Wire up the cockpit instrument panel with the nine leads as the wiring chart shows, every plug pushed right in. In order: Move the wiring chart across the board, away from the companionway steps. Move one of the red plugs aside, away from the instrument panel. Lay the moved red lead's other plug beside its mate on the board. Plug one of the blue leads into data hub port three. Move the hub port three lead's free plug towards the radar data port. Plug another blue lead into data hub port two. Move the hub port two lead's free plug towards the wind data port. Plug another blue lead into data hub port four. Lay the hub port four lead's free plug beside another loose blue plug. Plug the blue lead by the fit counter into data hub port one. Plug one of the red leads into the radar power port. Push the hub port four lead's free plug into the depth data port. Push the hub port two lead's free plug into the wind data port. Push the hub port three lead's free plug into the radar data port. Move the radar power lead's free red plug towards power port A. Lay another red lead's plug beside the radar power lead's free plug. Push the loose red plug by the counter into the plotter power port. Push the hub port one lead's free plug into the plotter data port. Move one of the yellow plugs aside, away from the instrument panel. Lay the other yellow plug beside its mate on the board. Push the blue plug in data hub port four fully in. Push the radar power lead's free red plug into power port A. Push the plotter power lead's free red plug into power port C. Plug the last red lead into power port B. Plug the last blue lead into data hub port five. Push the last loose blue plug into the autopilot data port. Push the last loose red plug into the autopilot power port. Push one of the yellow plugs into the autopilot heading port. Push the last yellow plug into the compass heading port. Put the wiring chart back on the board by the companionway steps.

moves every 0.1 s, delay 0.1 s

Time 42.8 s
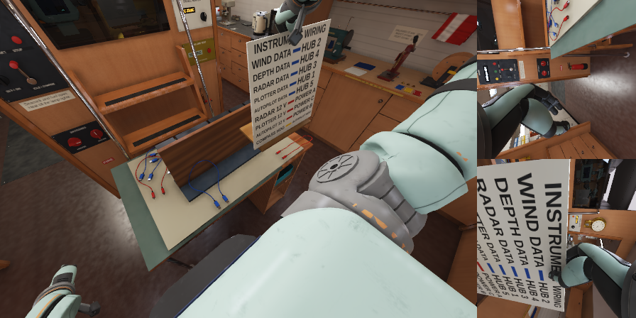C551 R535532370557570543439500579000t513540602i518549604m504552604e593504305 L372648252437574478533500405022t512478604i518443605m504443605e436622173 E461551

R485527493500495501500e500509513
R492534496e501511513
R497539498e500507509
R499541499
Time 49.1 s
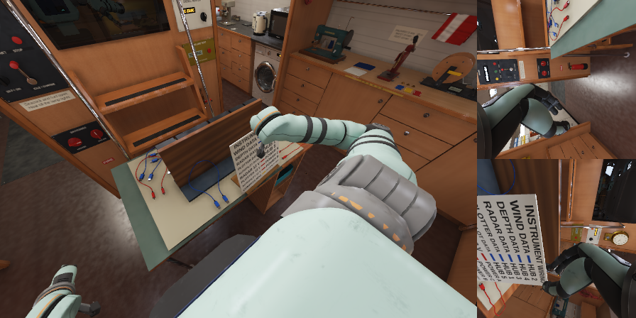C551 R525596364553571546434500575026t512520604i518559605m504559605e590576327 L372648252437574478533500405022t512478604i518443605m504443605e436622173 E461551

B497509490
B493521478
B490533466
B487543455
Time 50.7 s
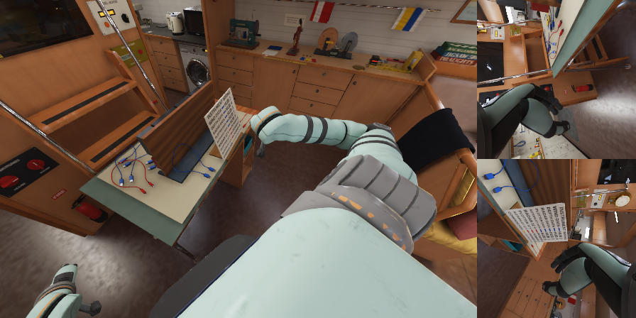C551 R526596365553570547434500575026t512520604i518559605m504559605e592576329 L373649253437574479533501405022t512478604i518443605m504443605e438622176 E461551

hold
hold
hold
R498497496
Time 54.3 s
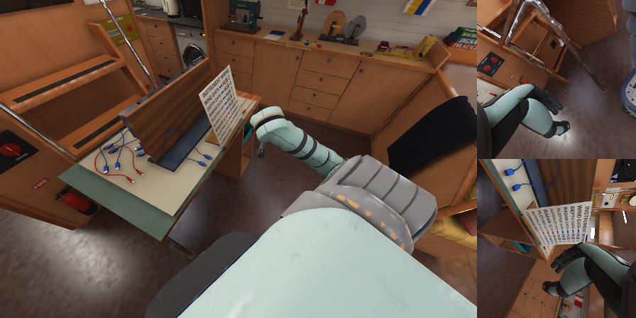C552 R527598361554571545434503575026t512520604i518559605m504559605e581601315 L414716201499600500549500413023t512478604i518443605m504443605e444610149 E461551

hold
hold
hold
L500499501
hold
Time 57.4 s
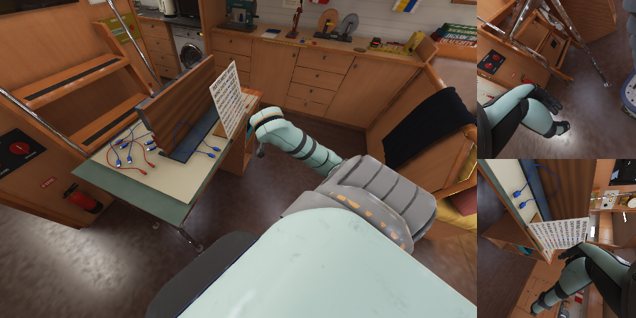C552 R527597361554571545434502575060t513490603i513589604m505536563e581601316 L413716202500600500549500413023t512478604i518443605m504443605e443610150 E461551

B516537480
B517540478
B519544476
B520548475
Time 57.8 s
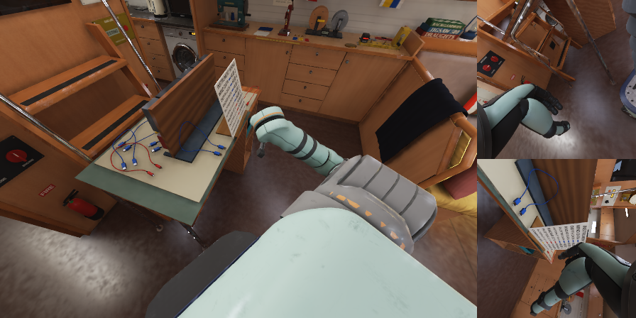C553 R527598361554571545434503575060t513490603i513589604m505536563e582601316 L413716201500600500549500413023t512478604i518443605m504443605e446610149 E461551

B521551473
B523553471
B525556469
B525558468
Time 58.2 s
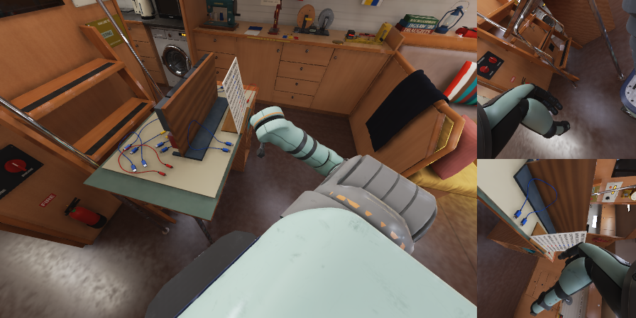C552 R527598362554571545434502575060t513490603i513589604m505536563e583601317 L414716202500600500549500413023t512478604i518443605m504443605e447610150 E461551

B526560467
B527562466
B528564465
B529565465
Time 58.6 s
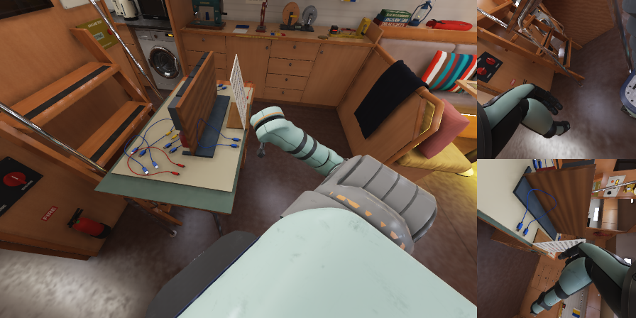C552 R527598361554571545434503575060t513490603i513589604m505536563e581601315 L414716202500600500549500413023t512478604i518443605m504443605e443610149 E461551

B529566464
B529567463
B529568463
B530567464
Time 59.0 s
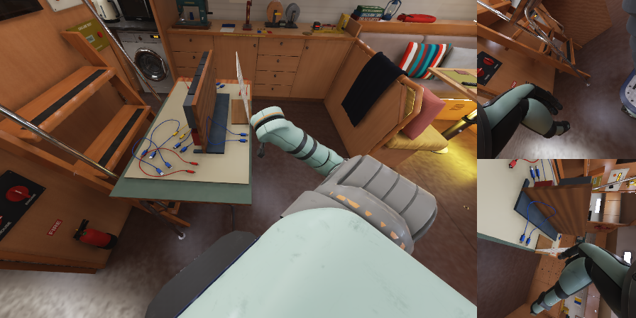C552 R527598361554571545434503575060t513490603i513589604m505536563e584601318 L414716202500600500549500413023t512478604i518443605m504443605e448610150 E461551

B530567464
B529567464
B529566464
B529565464
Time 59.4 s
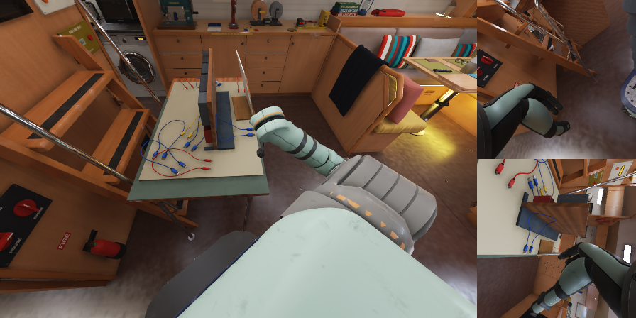C552 R527598361554571545434503575060t513490603i513589604m505536563e584601317 L414716202500600500549500413023t512478604i518443605m504443605e448610150 E461551

B528564465
B527562466
B526560468
B525558469
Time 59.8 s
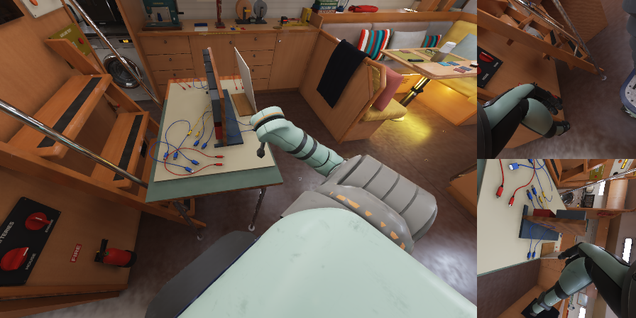C552 R527598361554571545434503575060t513490603i513589604m505536563e584601318 L414716202500600500549500413023t512478604i518443605m504443605e448610150 E461551

B524555470
B523553471
B521550472
B520547474
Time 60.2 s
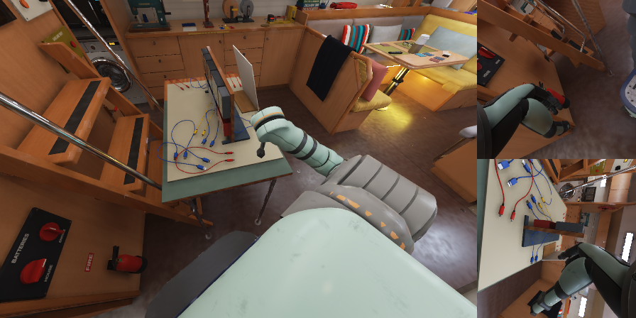C552 R527598361554571545434503575060t513490603i513589604m505536563e584601317 L414716202500600500549500413023t512478604i518443605m504443605e448610150 E461551

B519543477
B517540479
L501498501 B515536480
B514533482
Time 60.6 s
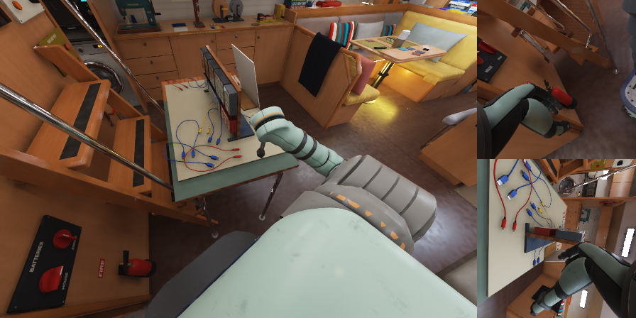C552 R527598361555571545434503575060t513490603i513589604m505536563e583601316 L414717202500600500549500413023t512478604i518443605m504443605e447610149 E461551

B512529485
B510524487
B508520489
B506516491
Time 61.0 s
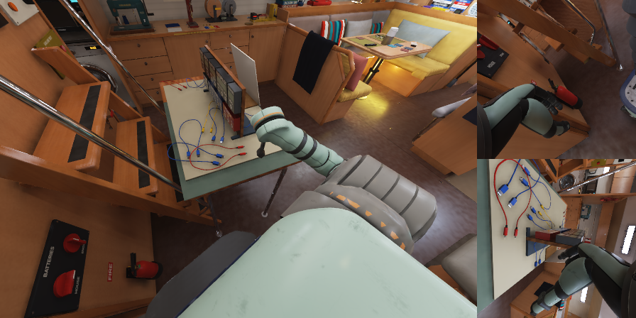C552 R527598361555571545434503575060t513490603i513589604m505536563e583601316 L414717202500600500549500413023t512478604i518443605m504443605e446610150 E461551

B505511494
B503506497
B502502499
B510498500
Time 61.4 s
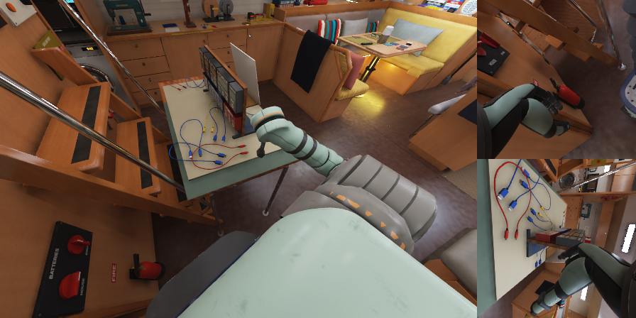C552 R527598361555571545434503575060t513490603i513589604m505536563e582601315 L414716202500600500549500413023t512478604i518443605m504443605e445610149 E461551

B523494500
B530491500
B527492500
B516496500
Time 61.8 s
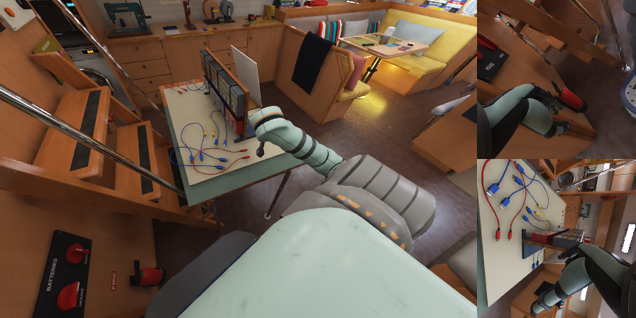C552 R527598362554571545434503575060t513490603i513589604m505536563e581601315 L413716203500600500549500413023t512478604i518443605m504443605e444610148 E461551

hold
hold
hold
hold
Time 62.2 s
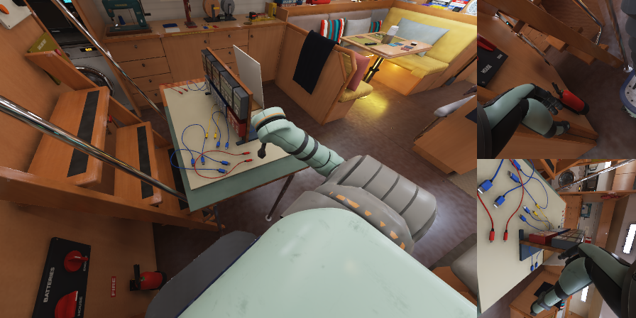C552 R528597361554571545434502575060t513490603i513589604m505536563e582601315 L414716202500600500549501413023t512478604i518443605m504443605e444610149 E461551

hold
hold
hold
hold
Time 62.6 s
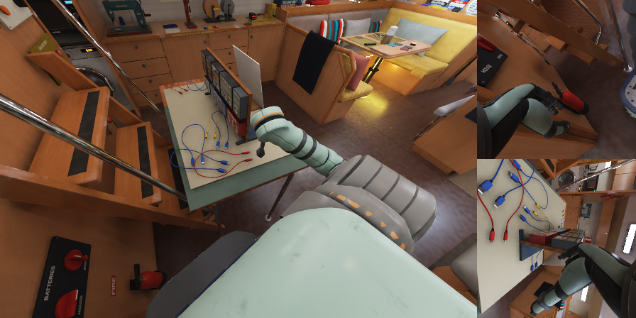C553 R527598361555571545434503575060t513490603i513589604m505536563e582601314 L414716201500600500549500413023t512478604i518443605m504443605e444610148 E461551

hold
R492499495500501500500t500501501i500499501
R481502493500502500500t500507501i500493501
R466506490500503500500t500511501i500489501
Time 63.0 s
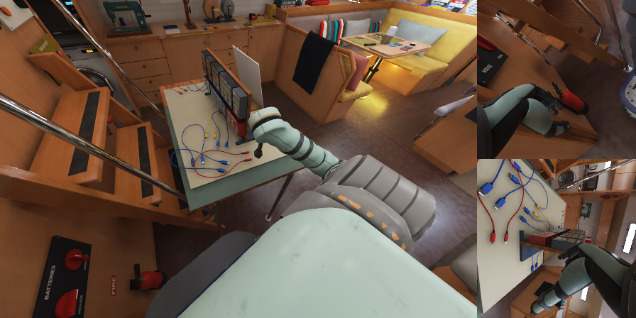C552 R524598361555571544435503576059t513491604i513588604m505536563e578602316 L414716202500600500549500413023t512478604i518443605m504443605e443610150 E461551

R453507486500504501500t500514501i500488501e430535489
R445507481500505501500t500512500i500492499e418535477
R443507479500505500500t500512500i500491499e422525471
R443508478500505500500t500512500i500490500e433513472
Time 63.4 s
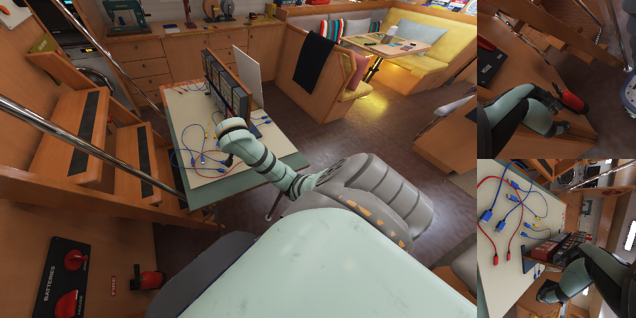C552 R504602353557572540441502580037t513505605i513574605m505536563e551616310 L414716202500600500549500413023t512478604i518443605m504443605e444610149 E461551

R444508478500505501500t500512500i500488500e443504476
R445508480500505501500t500510500i500488500e450498479
R445509483500505501500t500508500i500492500
R449508491500504501500t500502500i500495500
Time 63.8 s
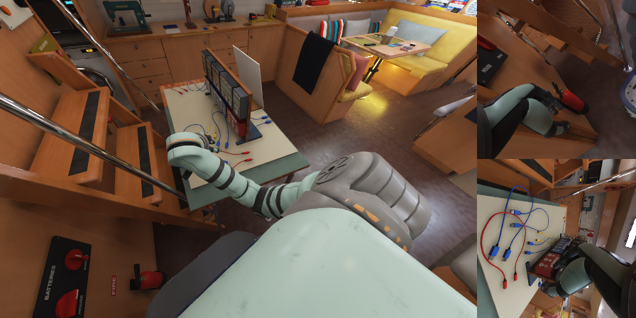C552 R479606344560572535448502585017t513518605i513560605m505536563e523619299 L414716202500600500549500413023t512478604i518443605m504443605e444610149 E461551

R456508502500504502500t500503500i500496500
R474511518500505502500t500504499i501495499
R494514531500505502500t501514496i502486496m500500498
R517518535500504502500t500503499i500497499m500501500e521499526
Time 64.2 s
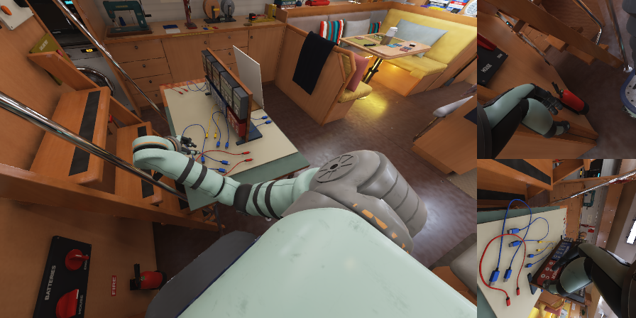C552 R464610346562572531454502589012t513522605i513556605m505536562e510613299 L414717202500600500549500413023t512478604i518443605m504443605e444610149 E461551

R536522535500505502500t500508498i500492498m500500498e537505524
R546524532500505502500t499494502i499507502m500500501e544507519
R548524530500505502500i499506502e547506515
R549524529500505501500e547503514
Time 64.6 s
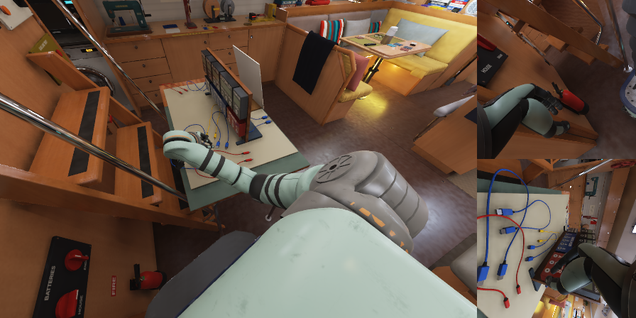C552 R478621361563573526462501592003t513527603i513550604m505536562e522614309 L414716202500600500549500413023t512478604i518443605m504443605e444610149 E461551

R548524528500505501500e546500513
R547525528500505501500e544497511
R547525529500505501500e542494510
R543525526500505501500e537492509
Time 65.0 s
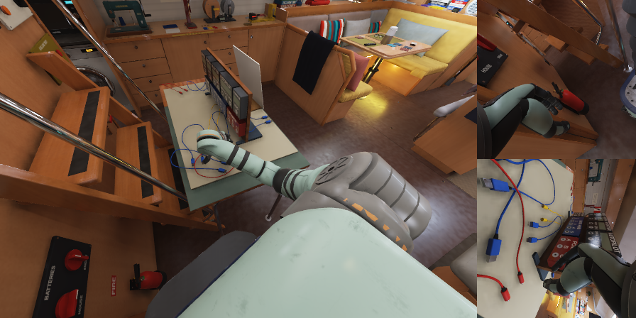C552 R496631372564574521468500595010t513523605i513555606m505537562e542614314 L414716202500600500549500413023t512478604i518443605m504443605e444610149 E461551

R537525522501504501500e530492507
R526526515501503501500e520494504
R514525508e510496502
R506520503
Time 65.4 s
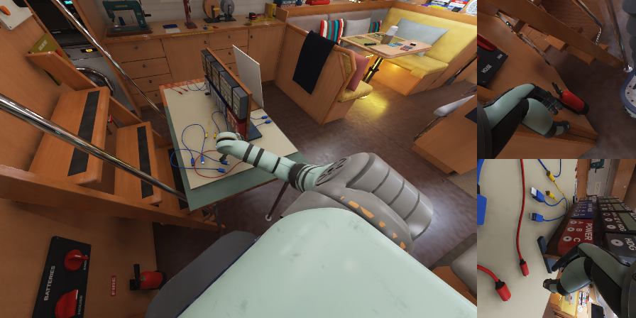C552 R513645382565574517475499597010t513523605i513555606m505537562e555611317 L414716202500600500549500413023t512478604i518443605m504443605e443610149 E461551

R501513500
R500506499
hold
hold
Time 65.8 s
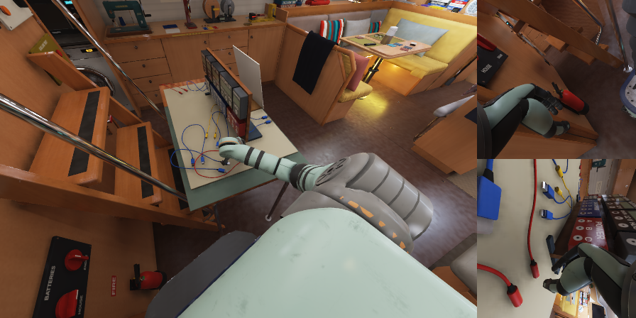C552 R514650383565574518475499597010t513523605i513555606m505537562e556611317 L414716202500600500549500413023t512478604i518443605m504443605e444610149 E461551

R500498500
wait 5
R500499501
hold
hold
